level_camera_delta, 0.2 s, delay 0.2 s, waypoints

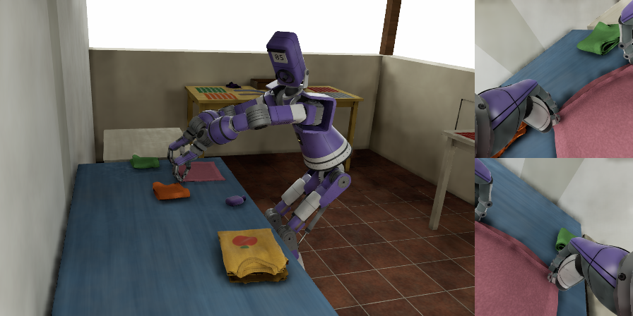R -276 742 2043, -2 100 -1, -96 -2 -27, 0, tips 17 43 122, 21 60 126, 4 57 125, -13 53 122. L -224 743 1847, -1 100 0, 96 1 27, 0, tips 17 -44 121, 21 -59 125, 5 -58 125, -12 -54 122. Base. Camera 1560, 1 32 95, 100 -5 0

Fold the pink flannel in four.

R507475502501499499499t501520490i499483494m501493497r500500500 L509473502500500499500t501481491i499516494m500508497r500499500 B501500500
